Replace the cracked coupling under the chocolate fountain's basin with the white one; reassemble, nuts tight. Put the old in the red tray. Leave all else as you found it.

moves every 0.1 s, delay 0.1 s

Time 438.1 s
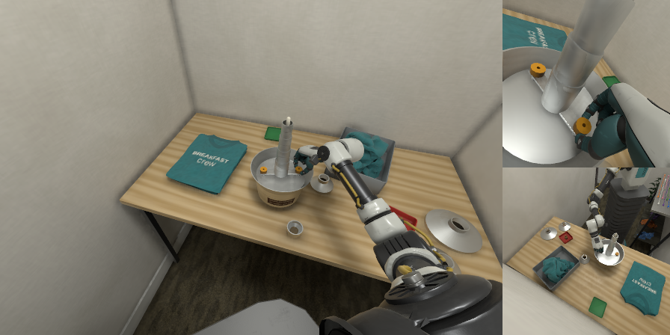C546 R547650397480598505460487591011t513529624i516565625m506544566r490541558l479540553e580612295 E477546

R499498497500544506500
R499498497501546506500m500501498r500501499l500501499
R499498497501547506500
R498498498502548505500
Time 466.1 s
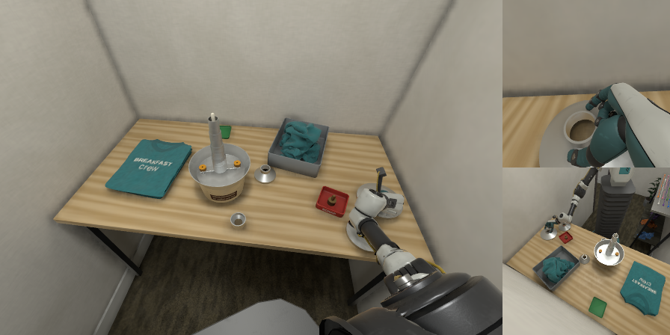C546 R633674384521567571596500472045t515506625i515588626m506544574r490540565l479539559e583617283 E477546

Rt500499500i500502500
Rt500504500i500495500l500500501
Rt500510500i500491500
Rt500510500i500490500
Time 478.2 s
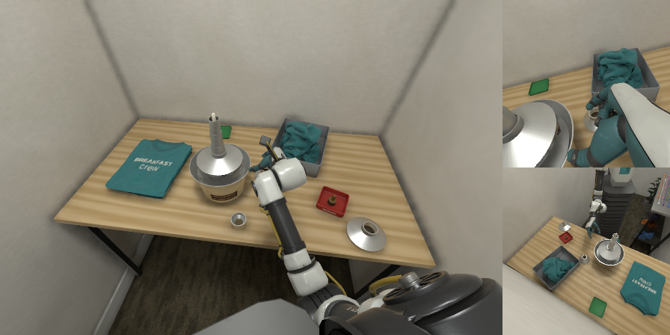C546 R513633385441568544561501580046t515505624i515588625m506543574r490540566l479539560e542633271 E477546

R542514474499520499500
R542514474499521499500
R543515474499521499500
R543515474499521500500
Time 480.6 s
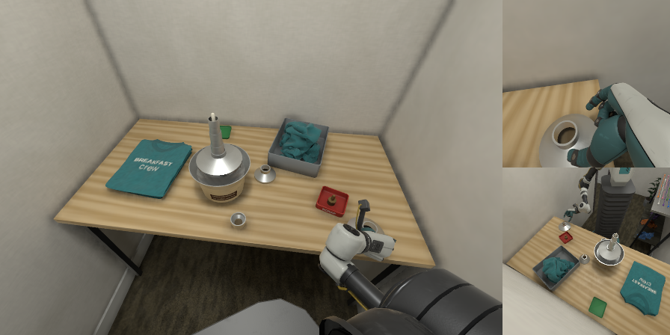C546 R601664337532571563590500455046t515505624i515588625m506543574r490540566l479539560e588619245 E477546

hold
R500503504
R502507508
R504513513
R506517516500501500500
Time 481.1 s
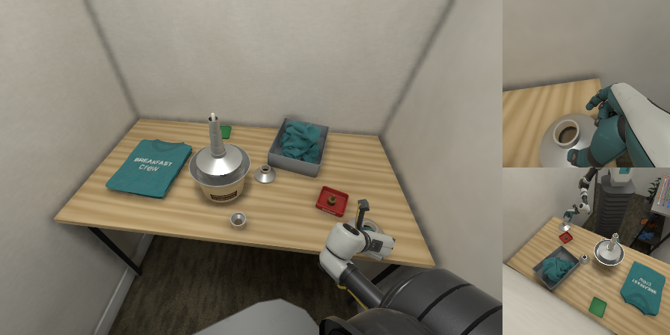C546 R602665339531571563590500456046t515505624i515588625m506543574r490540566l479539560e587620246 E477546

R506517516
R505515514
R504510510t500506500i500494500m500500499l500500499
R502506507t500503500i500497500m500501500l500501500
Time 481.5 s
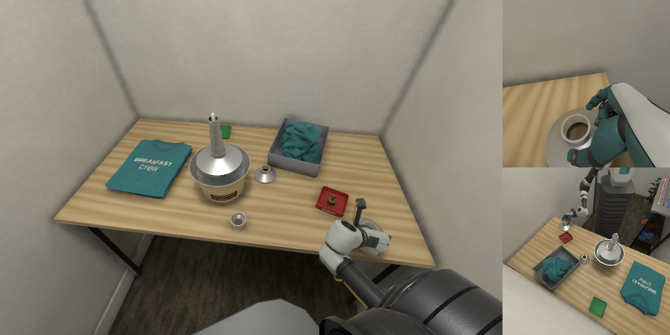C546 R605673345532571563589500455046t515505624i515588625m506543574r490540566l479539560e583623252 E477546

Rt500508500i500492500m500500499r500500499l500500499
Rt500499500i500501500m500500501r499500500l500500501
hold
R500499500t500509500i500495500r500500501
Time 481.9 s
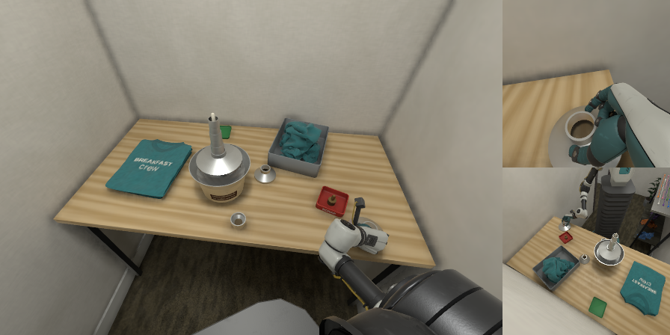C546 R605674347532571563589500455037t515511624i515582625m506544574r490540565l479539559e583623253 E477546

Rt500511500i500488500
Rt500511500
Rt500500499i500499500m500500499r500500499l500500499
Rt501508499i501492499m500500497r500500498l501500498
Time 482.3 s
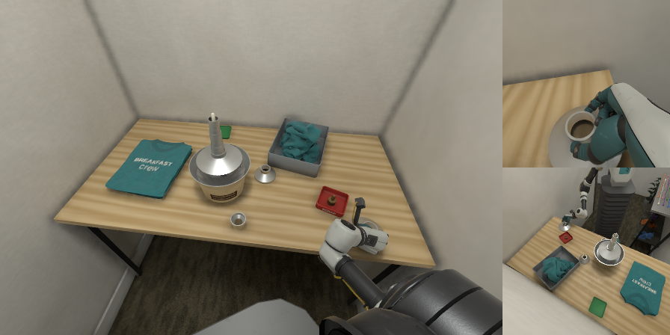C546 R605674347532571563589500455030t515516625i515577626m506543575r490540566l478539560e583623253 E477546

Rt501516497i502484497r500500497l501500497
R498497500t501520497i502481496m500500497r500500497
R498495500t502523495i503478495m500500497r500500497l501500497
R499490500t502523495i502478495m500500497r500500497
R499485500m500500497r500500497l501501498
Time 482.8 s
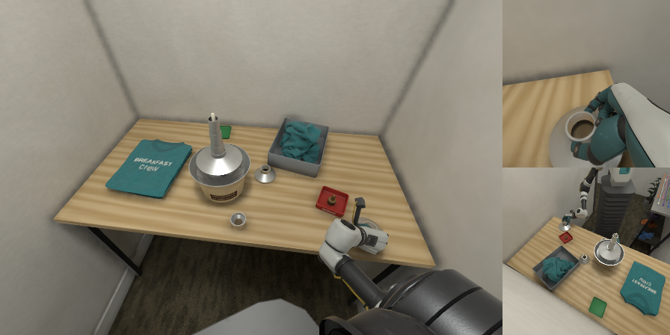C546 R605674346532571563589500455028t515517624i515576625m506544571r490540563l479539557e583623253 E477546

R499480501m500500497r500500497l500500498
R499476501
R499476501m500500497r500501497l500500498
R498480500
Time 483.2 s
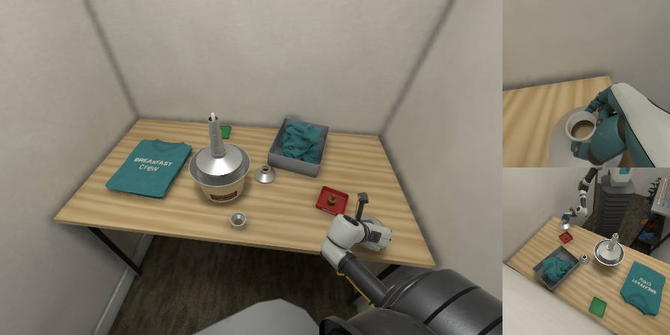C546 R605666347532571563589500455028t515517624i514576625m506544567r490540559l479539554e589619253 E477546

R498487500m500500497l500501498
hold
Rm500501498r499501499l500501499
hold
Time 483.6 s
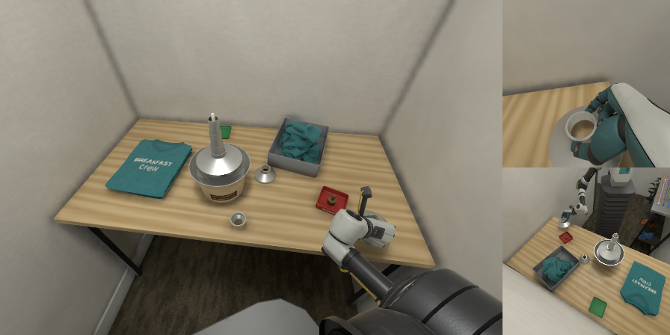C546 R605662347532571563589500455028t515517624i514576625m506544563r490541557l478540552e590618253 E477546

hold
R499498500r500501499l500501499
R498497500
R494492502500498500500
R488486505500496500500
R478476508500494500500
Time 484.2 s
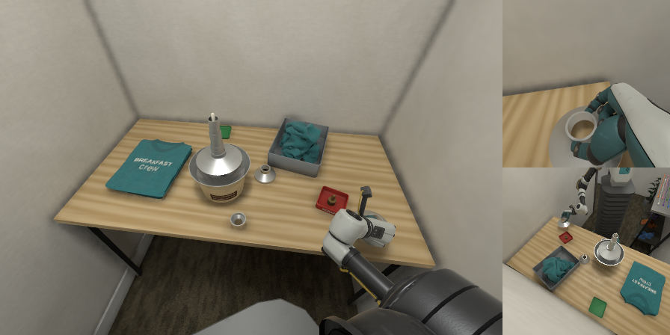C546 R604661347531571563590500455028t515517624i514576625m506545563r490542556l478542551e590618253 E477546

R470467511500492500500
R464460514500491500500
R462458515500490500500
R460457515501490500500
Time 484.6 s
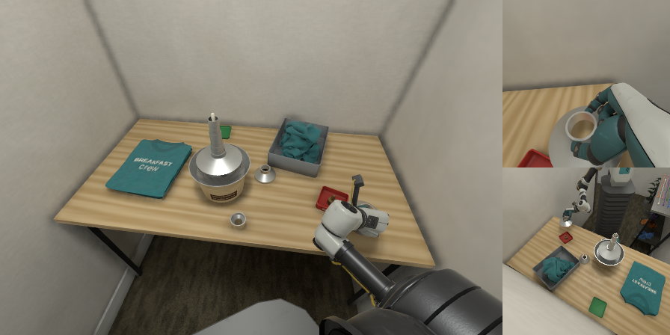C546 R592647352523571566594500466028t515517624i514576625m506545563r490542556l478542551e586621257 E477546

R461457515501490499500
R461457515500489500500
R461457515500489500500
R461458515501489500500
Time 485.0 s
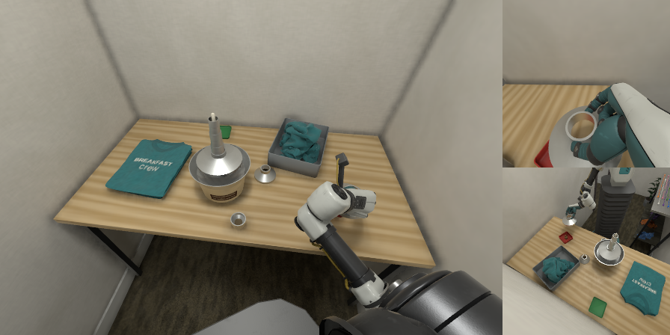C546 R576630358513571569598500481028t515517624i514576625m506545563r490542556l478542551e572628264 E477546

R461458515501490500500
R461458515500490500500
R461457515500489500500
R462457515500488499500
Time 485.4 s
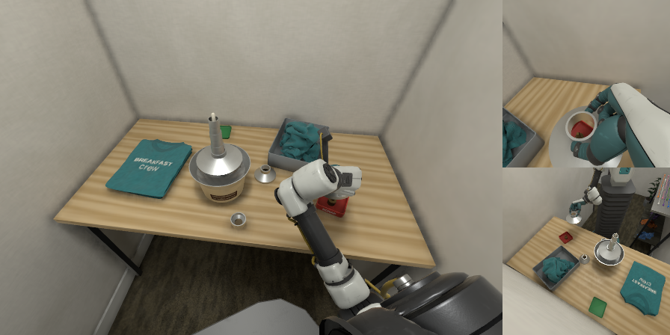C546 R563616363505571571600501493028t515517624i514576625m506545563r490542556l478542551e557631272 E477546

R462458516501488499500
R462459516501487500500t500523495r500501500
R461459517501485500500
R461459517500483500500
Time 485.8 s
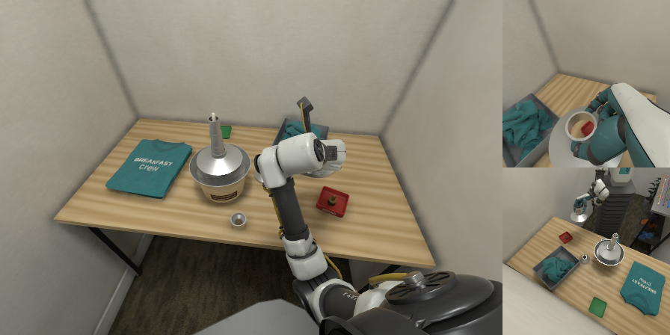C546 R545597370491571570599500512028t514517624i514576625m506545563r490543556l478542551e531627288 E477546

R462459518500482500500
R462459518501482500500
R462459518501482500500t503522495
R461459518501482500500
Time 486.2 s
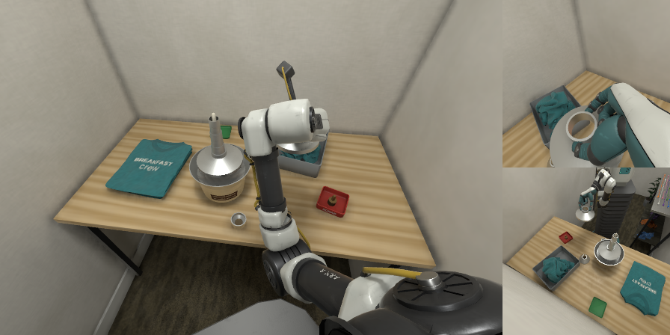C546 R532583377477571567594500533028t513517624i514576625m506545563r490543556l478542551e520619297 E477546

R462459517500482500500
R462462517500482501500
R462466518501482501500
R460478518501482500500
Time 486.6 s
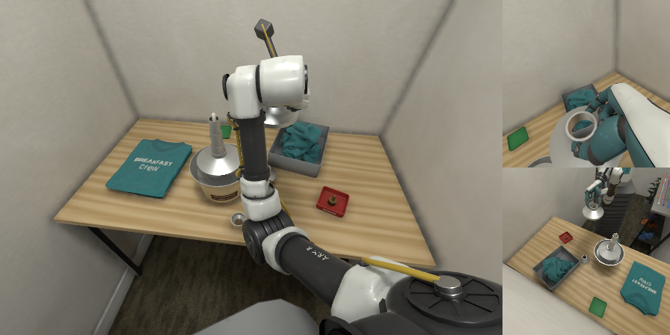C546 R516568384461571559583500555028t514517624i514576625m506545563r490543556l478542551e510606308 E477546

R459491517501481500500
R458506517501480500500
R459515517501480501500
R459520518500480500500
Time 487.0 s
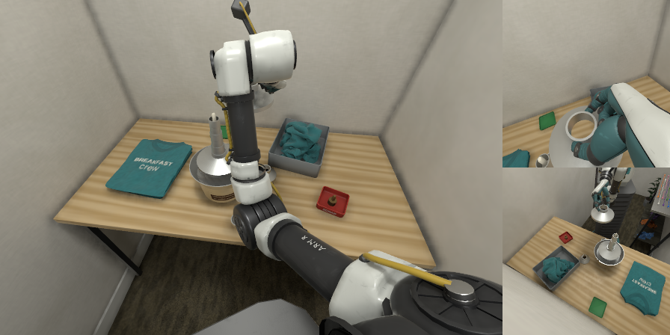C546 R497565392445571545563499577028t514517624i514576625m506545563r490543556l478542551e506601311 E477546

R458520518500480500500
R459519517501481501500
R462518515501482501500
R471514512500486500500
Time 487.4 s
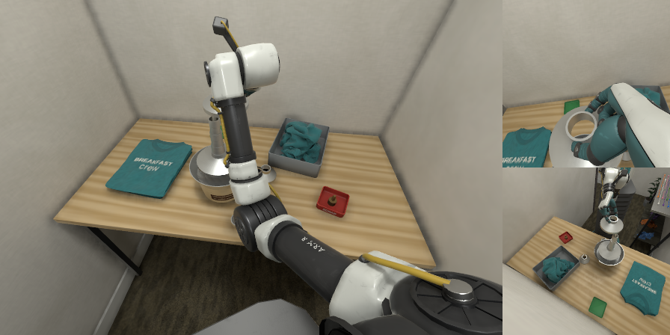C546 R480573399435570529540500592028t514517624i514576625m506545563r490543556l478542551e507601311 E477546

R481509508500491500500
R491503503501496501500
hold
R500498498
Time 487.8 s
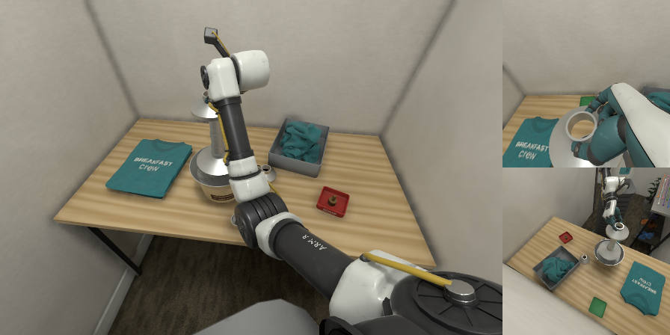C546 R473577402432570521529500596028t514517624i514576625m506545563r490543556l478542551e507600311 E477546

R500499498500500500500
hold
hold
R499499498499500500500
R499502498
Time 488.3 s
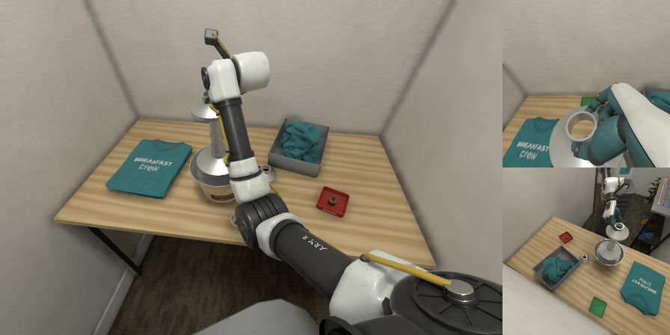C546 R473577402432570521529500596028t514517624i514576625m506545563r490543556l478542551e507600311 E477546

R499507498
R500517498
R500526498
R500535498
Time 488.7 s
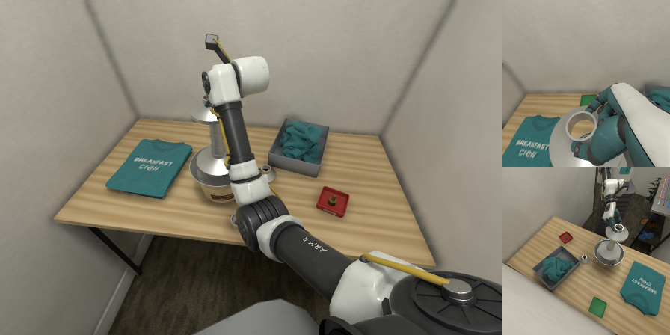C546 R473583402432570520529501596028t514517624i514576625m506545563r490543556l478542551e508604309 E477546

R499539498
R499541498
R499540499
R500535499
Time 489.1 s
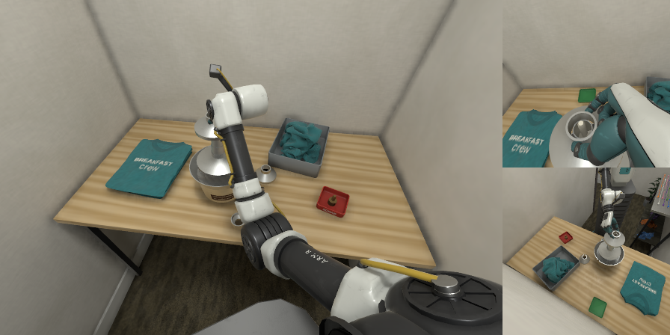C546 R473597402432570520529501596028t514517624i514576625m506545563r490543556l478542551e511610304 E477546

R500528498
R499520498
R499514498
R499510499
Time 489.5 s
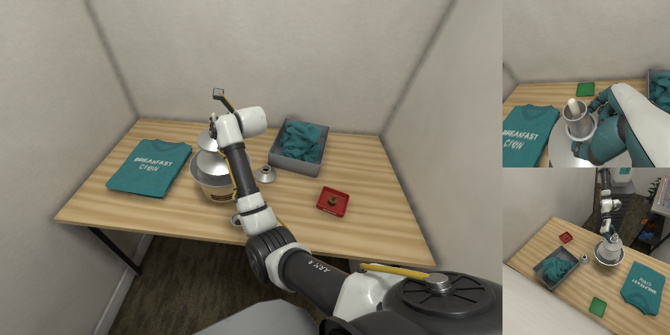C546 R472610402432570520529501596028t514517624i514576625m506545563r490543556l478542551e513615299 E477546

R500509498
R500509498
R500509498
R499509499
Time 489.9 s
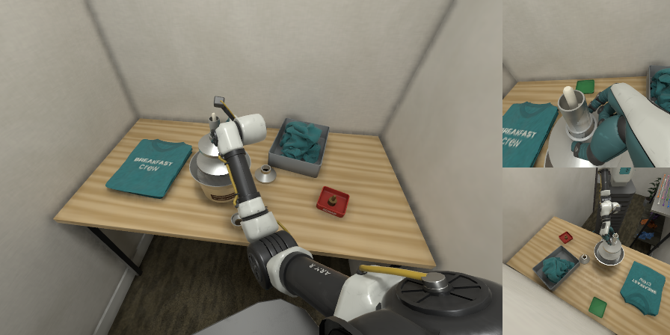C546 R473615402432570520529500596028t514517624i514576625m506545563r490543556l478542551e514617297 E477546

R499508499
R499506498
R500503498
R499501498
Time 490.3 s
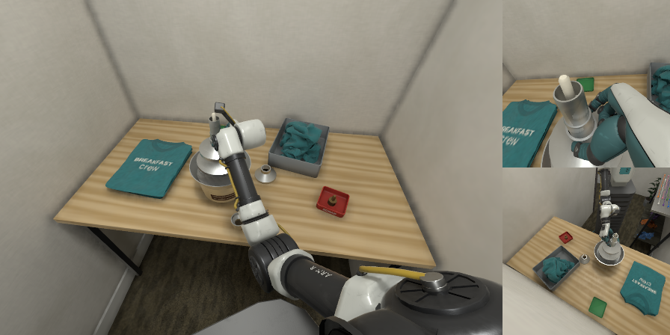C546 R473619402432570520529501596028t514517624i514576625m506545563r490543556l478542551e515618296 E477546

hold
R499499499
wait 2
Rt501517497i502483497
Rt501506499i501494499
Rt500499500i500501500
Rt500497500i500503500
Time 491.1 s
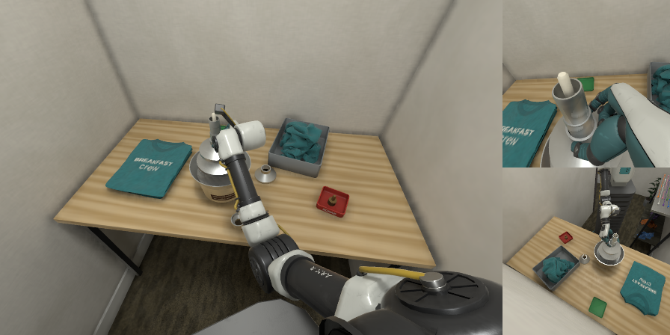C546 R472619402432570520529500596030t515516624i515577625m506545563r490543556l478542551e514618296 E477546

Rt500495500i500505500
Rt500492500i500509500m500499505r500498503l500499504
Ri500507500m500498507r500497504l500499503
R500498498t500497500i500503500m500498508r500498506l501498506
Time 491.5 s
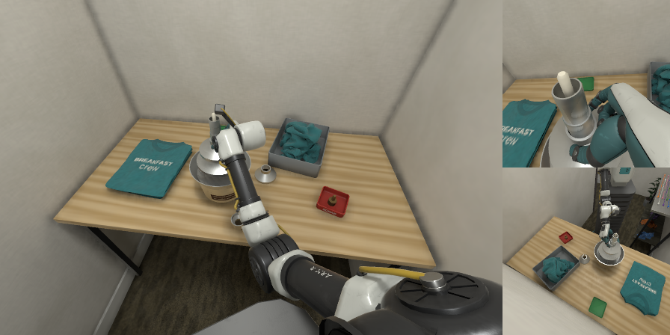C546 R472619402432570520529501596039t515510624i514584625m506544565r490542558l478541553e515618296 E477546

Rm500500506l500500503
Rm500501504r500500503l500500503
Rm500501503r500500502l500500502
R503494497r500500502
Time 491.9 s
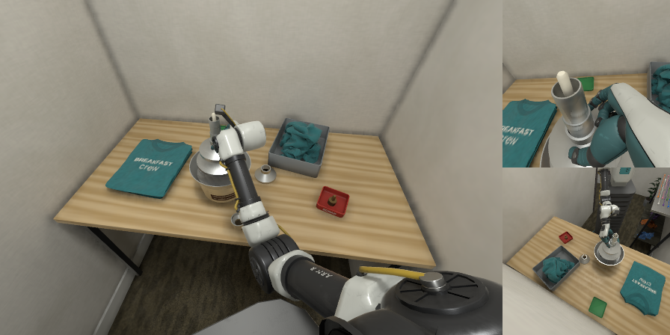C546 R473619402432570520529501596041t515508624i515585625m506543573r490540563l478540557e515618296 E477546

R509489496r500500502
R517482494r500500502l501500501
R525479493
R532486493
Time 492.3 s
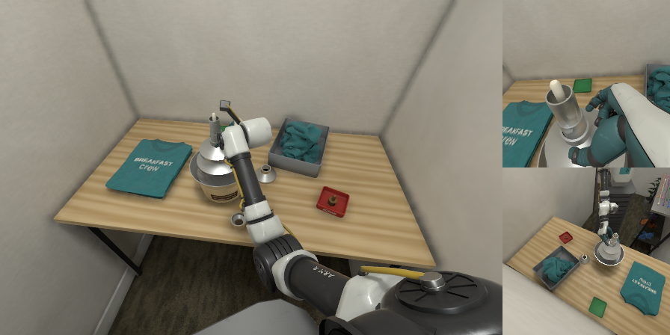C546 R478615401432570520529500596041t515508624i515585625m506543574r490540565l479540559e517618297 E477546

R536498495501502499500t500499500i500501500l500499501
R540514497502503499500
R542525500502503500500
R543531501502503500500
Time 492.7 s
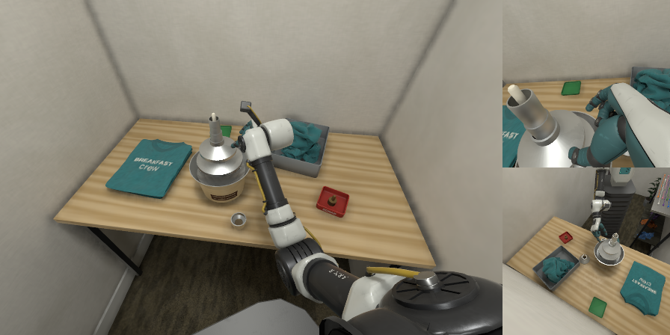C546 R495618400433570524532498595042t515508624i514586625m506543574r490540566l479539560e534623295 E477546

R542532503502504500500
R540531508501506500500
R538530514500507500500
R533531520499507499500
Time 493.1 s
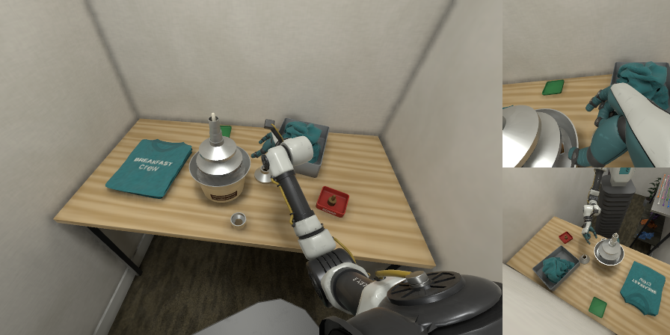C546 R509630403434570529537497593042t515508624i514586625m506543574r490540566l479539560e546625292 E477546

R529534522497506498500
R523538520497505497500
R520543516497503497500
R516545511498502496500
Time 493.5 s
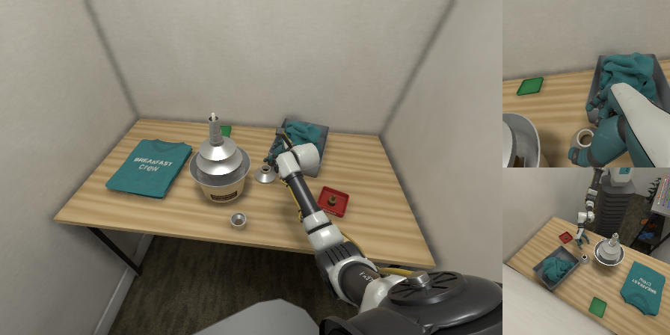C546 R522648412439573530544500590042t515508624i514586625m506543574r490540566l479539560e551623295 E477546

R514542508498501496500
R510532505
R506521502499500498500
R503509501
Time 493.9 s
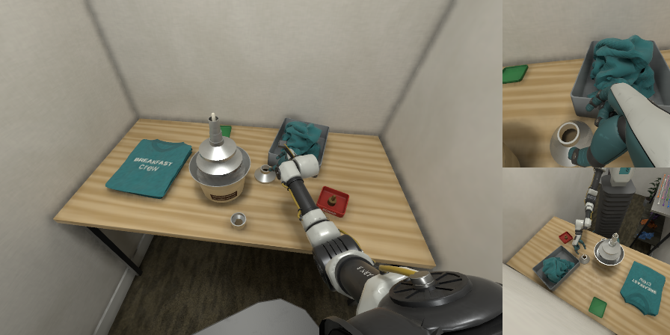C546 R526661415441576529545500589042t515508624i514586625m506543574r490540566l479539560e550621298 E477546

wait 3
R499498498
hold
R496502500
R492507502
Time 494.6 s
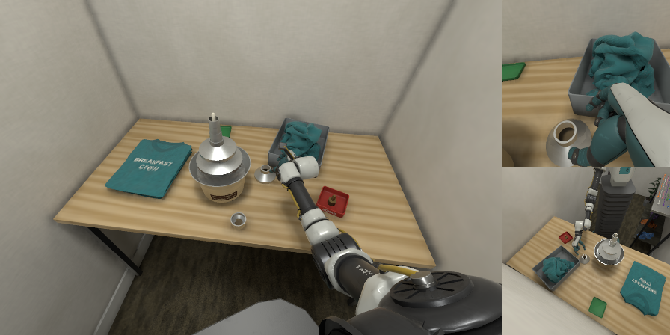C546 R527663416442576529545500589042t515508624i514586625m506543574r490540566l479539560e549621299 E477546

R487514505
R485517507
R484518506
R486515506500501499500t500501500i500499500
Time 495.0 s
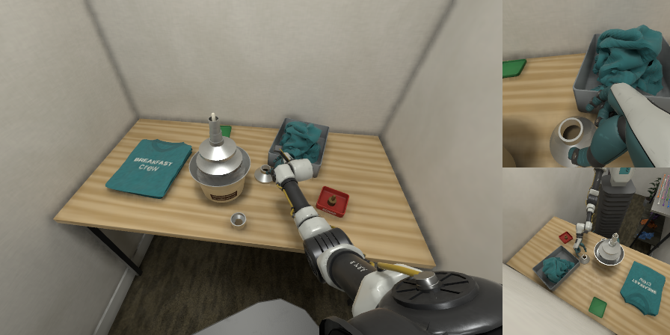C546 R523669418442576529544500590042t515508624i514586625m506543574r490540566l479539560e544619302 E477546

R490511503t501506500i501493500l500500499
R494506502t500503500i500497500l501500500
R497502500t501509500i501492500m500500499r500500499l500500499
Rt500499500i500501500m500500501r500500501l500500501
